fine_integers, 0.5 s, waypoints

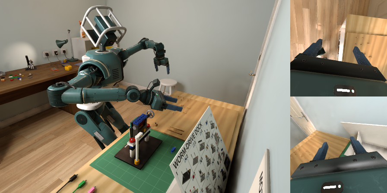R 530 -412 268, 92 26 -28, 27 -96 -1, 72. L 423 253 221, 17 29 -94, 86 -50 0, 100. Base. Camera 491 -1139 637, -13 90 -42, 99 16 3
53045,-41234,26809,-23654,-3096,-17673,7156,42275,25337,22086,-25456,-14604,-4456,9954,0,0,0

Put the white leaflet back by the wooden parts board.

53018,-41194,26848,-23652,-3110,-17696,7156,42265,25375,22083,-25454,-14607,-4452,9954,1696,-4214,1012
